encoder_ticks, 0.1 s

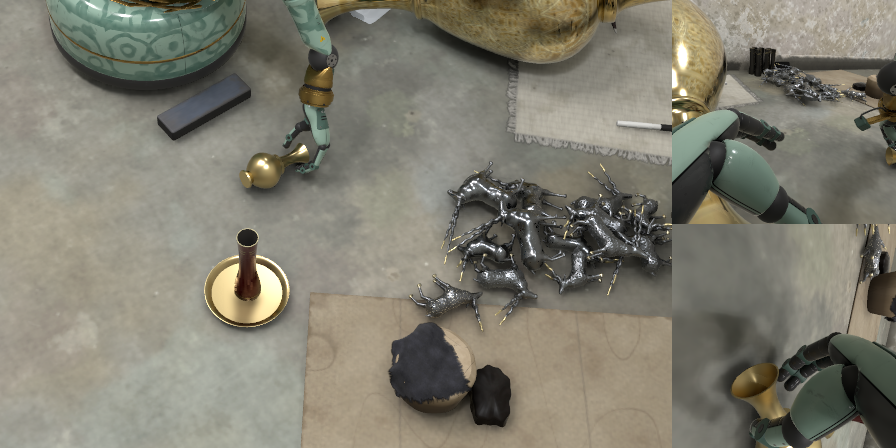R joints 79 -11 -18 55 -36 -38 70, 383 -277 34, -54 -29 -79, 72 -64 -26, 40, tips 13 13 104, 17 65 105, 3 66 106. L joints 95 -3 -9 116 -48 83 52, 333 58 150, -6 -78 -62, -99 11 -5, 81, tips 13 10 103, 18 -89 104, 3 -89 105. Torso joints 12. Camera 624 -1493 1631, -7 56 -83, 97 22 7
2947,1926,1844,2677,1636,1614,2844,40,13,13,104,17,65,105,3,66,106,3132,2019,1944,3372,1499,2995,2641,81,13,10,103,18,-89,104,3,-89,105,12

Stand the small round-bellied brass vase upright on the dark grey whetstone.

2938,1926,1838,2678,1634,1623,2851,32,13,17,104,17,60,105,3,60,106,3132,2019,1944,3372,1499,2995,2641,81,13,10,103,18,-89,104,3,-89,105,12
